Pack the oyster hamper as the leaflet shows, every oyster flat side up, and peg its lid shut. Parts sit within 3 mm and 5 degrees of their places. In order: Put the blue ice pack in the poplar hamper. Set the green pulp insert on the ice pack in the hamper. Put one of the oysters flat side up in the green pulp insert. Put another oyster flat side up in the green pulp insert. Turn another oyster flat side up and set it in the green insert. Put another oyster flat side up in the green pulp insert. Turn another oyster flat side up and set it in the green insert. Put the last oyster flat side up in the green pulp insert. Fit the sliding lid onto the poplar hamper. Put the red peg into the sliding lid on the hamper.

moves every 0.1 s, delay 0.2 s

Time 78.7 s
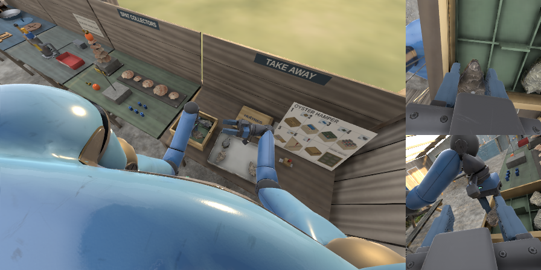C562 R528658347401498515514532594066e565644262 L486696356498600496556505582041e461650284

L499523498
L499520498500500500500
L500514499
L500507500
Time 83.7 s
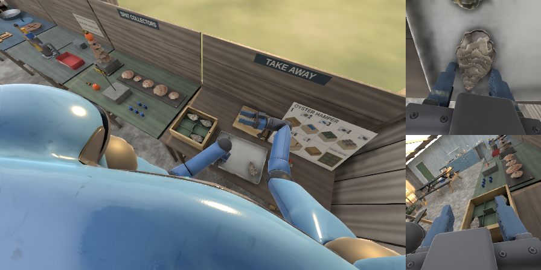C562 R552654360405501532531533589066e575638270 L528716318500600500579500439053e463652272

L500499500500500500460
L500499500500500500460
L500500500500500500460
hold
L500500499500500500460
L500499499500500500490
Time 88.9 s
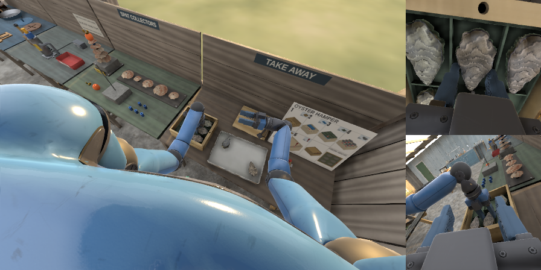C562 R552654360405501532531533589066e575638270 L494709370500600500446500416042e466647295

L500500500
hold
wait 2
R497507498505499492500 L500491500
R494516495510497483500 L500482500
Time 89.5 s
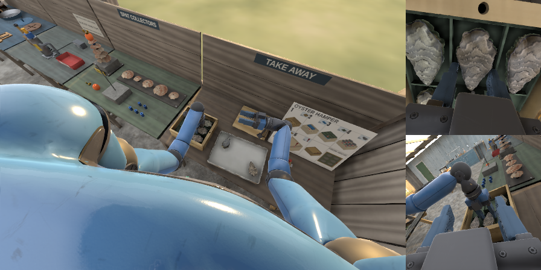C562 R552654360405501532531533589066e575638270 L494709370500600500446500416046e466647295

R491525492515494473500 L500475500
R490533490518490465497 L500471499
R489537488520486461500 L500476499
R489537488519483460500 L500485500501500501500
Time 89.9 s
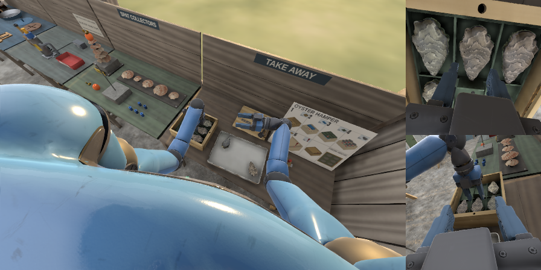C562 R549663358407525528531507595066e573639268 L494700370500600500446500416046e466647295

R490537488517479461500 L499493500
R492536488515476462500
R493536487512473462500
R494535487510471463500
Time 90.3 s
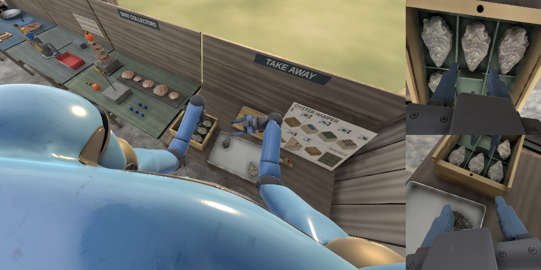C562 R544679353430569517495471595066e567642266 L494694370499600501446501416046e466647295

R494535487507469465500 L500500500
R495534487504469466500
R496532488501471470500
R498529490499476476500
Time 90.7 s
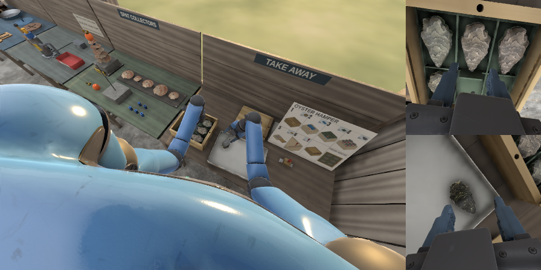C562 R541695347471596505439477576063e558643264 L494695370499600501446501416046e466647295

R499523495499485486500
R500516498500494495500
R501508499500499499500
R500503499
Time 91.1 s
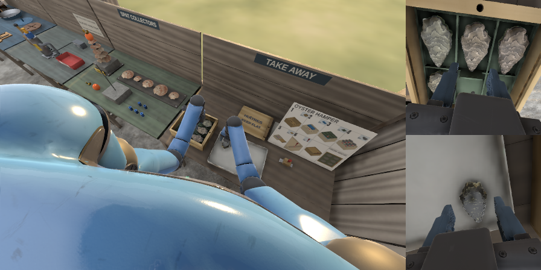C562 R540706344499600500415499553063e551643264 L494695370499600501446501416046e467647295

R500500500
hold
hold
hold
R499507499
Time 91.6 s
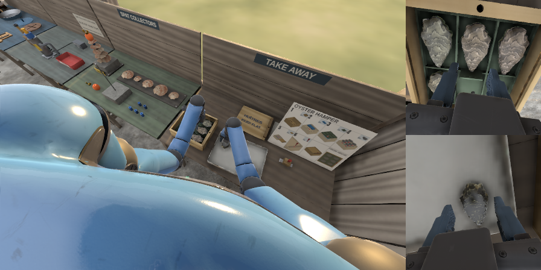C562 R540708344500600500415500553063e550643265 L494695370499600501446501416046e466647295

R498514499
R498516499500500499500
R499515500
R500514500
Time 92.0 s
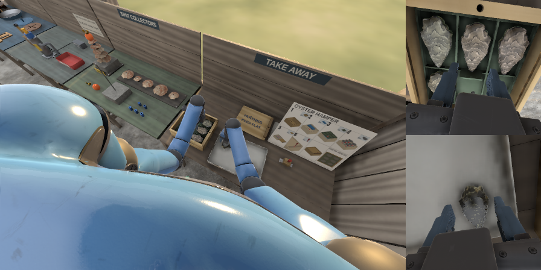C562 R540711344500600500415500553063e550643265 L494695370499600501446501416046e466647295

R500512500
R500507500
hold
hold
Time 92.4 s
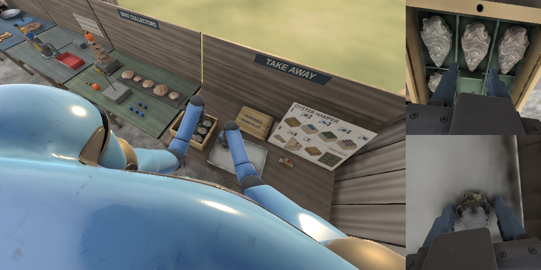C562 R540717344501600500415501553063e550643266 L494695370499600501446501416046e466647295

R500500500500500500460
R500500500500500500460
R500499500500500500460
hold
R500500499500500500460
R500500500500500500490
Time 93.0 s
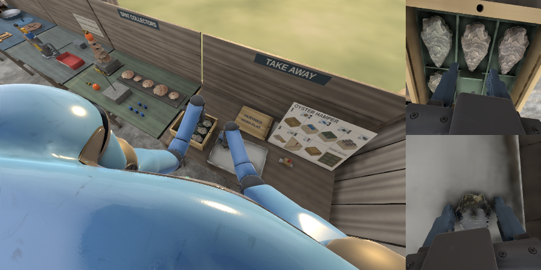C562 R540718344501600500415500553057e550642266 L494695370499600501446501416046e466647295

R500500500500500500490
R500500500500500500490
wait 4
R500491500 L502496498498501493500
R500482500 L504492496497502484511
R499477500500501501500 L506487494497503474500
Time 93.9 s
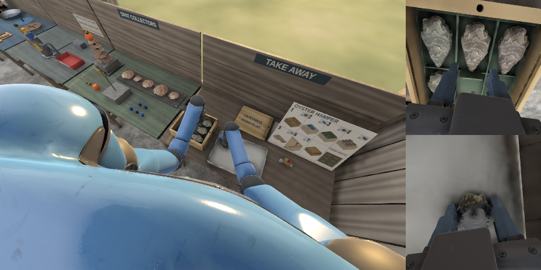C562 R540718344500600500415500553053e550642266 L494695370499600501446501416046e466647295

R497475500500502504500 L508482492497505467500
R490472503499504515500 L508477490497505462500
R482469506498506528500 L508474490497504460500
R476465508497508538500 L509473490498503459500
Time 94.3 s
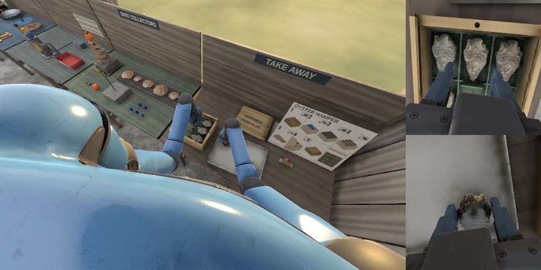C562 R539709344498600500416498554053e550643264 L496689368534594496444516418057e461648293

R473462509497508544500 L508472490499502459500
R473460510496509546500 L506472490499501461500
R474458510494509547500 L504473491499501464500
R475457509492509547500 L502479493499500473500
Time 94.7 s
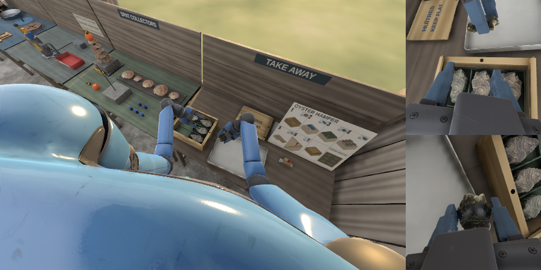C562 R529694347448586500434460563053e557642267 L500678363582557490460544420057e455649289

R477457509490509546500 L501487496500499482500
R481458509488508544500 L501494498500499491500
R484460509488507540500
R489470506490505530500
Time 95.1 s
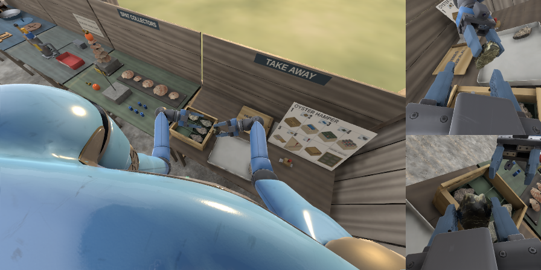C562 R518676351405532503481437576053e562639272 L501669360598519490481556420057e453650287

R493481503493503520500
R496489502496501511500
hold
R500500500500500500500
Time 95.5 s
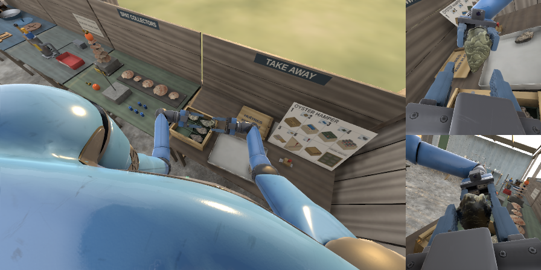C562 R513663354401487509515449584053e562636276 L501668360598517491483556419057e453650287

hold
L501499500
L508501499
R500499499 L515503498
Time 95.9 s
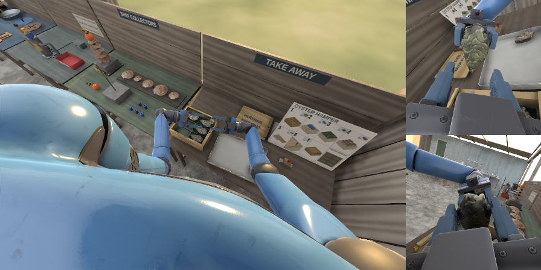C562 R513662354402484510517450585053e562636277 L501668360598517491483556419057e453650287

L521504497
L525504497499500501500
L522504498
L516503499
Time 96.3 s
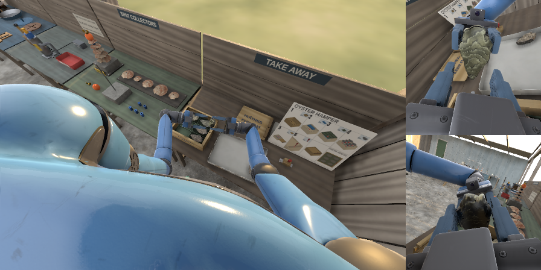C562 R513662354402484510516450585053e562636277 L508670360598517491482556419057e454650286

R500500500 L508502499
hold
hold
L500499500500500500460
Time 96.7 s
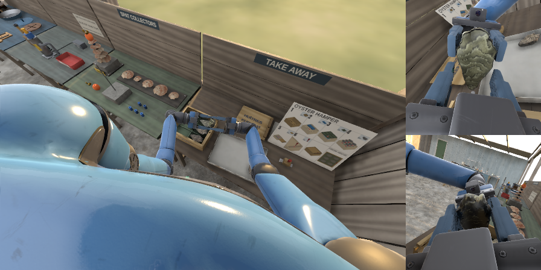C562 R513662354402484510516450585053e562636277 L514671359598518490482556419057e456650285

L500499500500500500460
L500499500500500500460
hold
L500500499500500500460
L500500500500500500460
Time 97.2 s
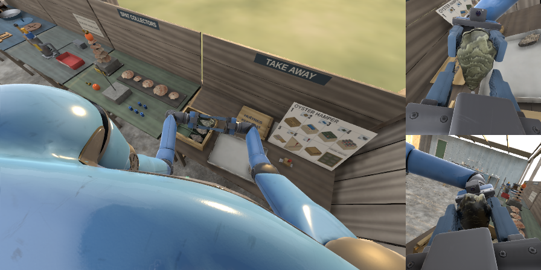C562 R513662354402484510516450585053e562636277 L514671359598518490482555419048e456650285

L500500500500500500490
L500499500500500500490
L500499500500499500490
hold
L500500500500500500500
hold
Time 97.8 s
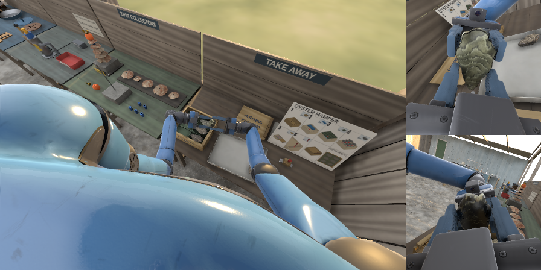C562 R513662354402484510516450585053e562636277 L514671359598518491482555419042e456650285

hold
hold
R500499499500500500513
hold
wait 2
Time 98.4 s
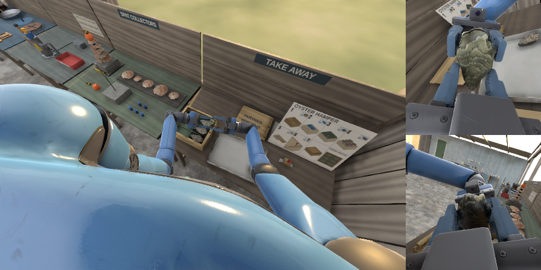C562 R513662354402484510517450585053e562636277 L514671359598518491482556419042e456650285

R500500500
hold
hold
hold
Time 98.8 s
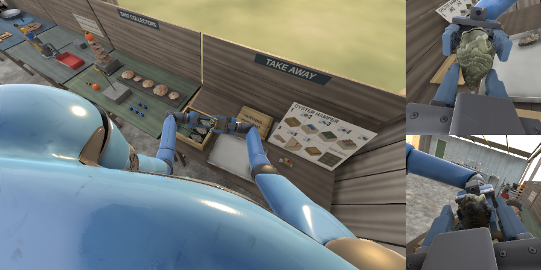C562 R513662354402484510517450585066e562636277 L514671359598518491482555419042e456650285

R506501499 L493498500
R514502498 L484497501501500502500
R523502497 L476501504503500509500
R530503496501501500500 L469508506505501519500
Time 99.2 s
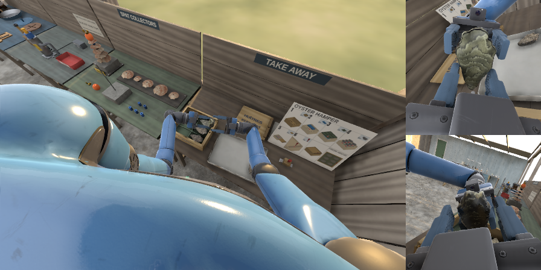C562 R514662354402484510517450585066e562636277 L513671359598518491482555419042e456650285

R533501493504503500500 L460515509507502531500
R532499491506505499500 L452519511507502541500
R524499492505504499500 L448520512504499546500
R515498494503502500500 L447520512501497547500
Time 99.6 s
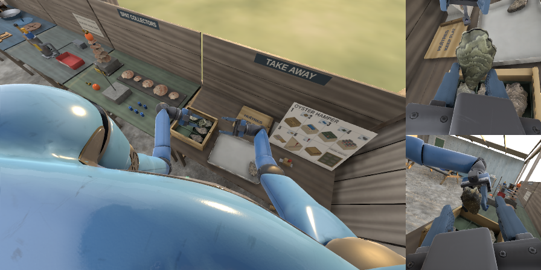C562 R528663351402484513519447582066e567636275 L497675362585552492461552424042e454650287

R507499497502501500500 L447520512499494546500
L449518511498492544500
L457516508498493538500
L468515504497494529500
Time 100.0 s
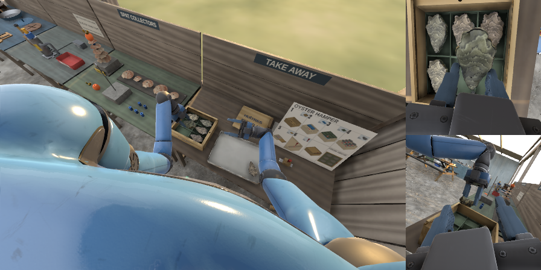C562 R534663350402484515521443579066e570639271 L474684368533594496441518421042e455649292

L482514501498497516500
L493512500499499506500
L499507499
hold
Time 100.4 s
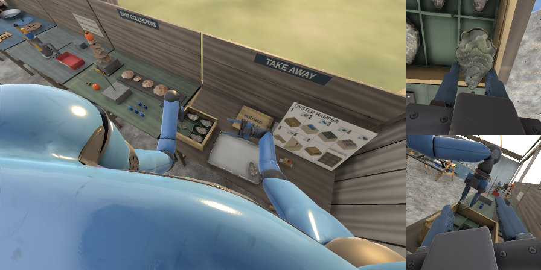C562 R534663349402484515521443579066e569639271 L462691369499600494444495417042e457648294

hold
hold
L500506500501501500500
L500513501501502501500
L500516500
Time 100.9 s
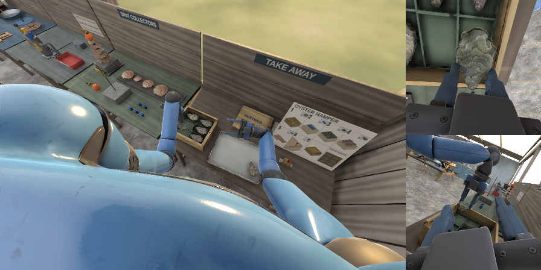C562 R534663349402484515521443579066e570639271 L462692369498600494444494417042e458648294

L500516499
L500520498
L500523499
L500521499
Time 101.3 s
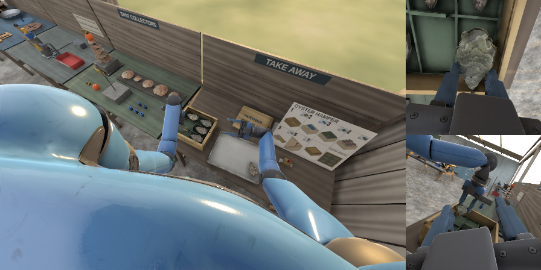C562 R534663350402484515521443579066e570639271 L462699369497600495443494418042e458648293

L500515499
L500507499
hold
hold
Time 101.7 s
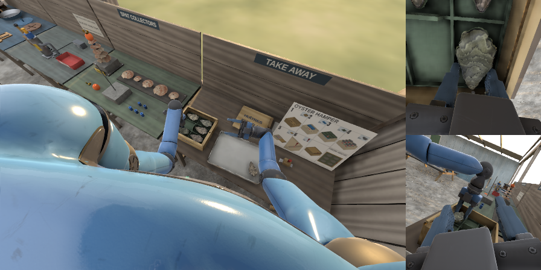C562 R534663349402484515521443579066e570639271 L462708369497600495443494418042e457648292

L500499500500500500510
L500500500500500500504
hold
hold
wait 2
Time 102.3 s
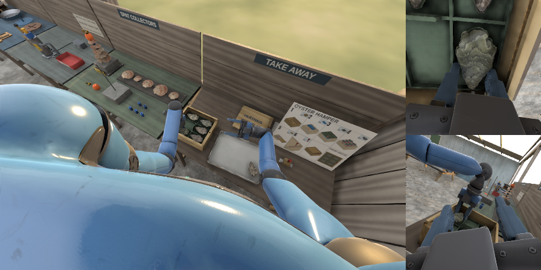C562 R534663349402484515521443579066e570639271 L462708369497600495443494418046e457648292

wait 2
R506496504506503496500 L500491500
R514491508512507491500 L500481501
R526487509517511488500 L500474501
R538486509520513487500 L501470501
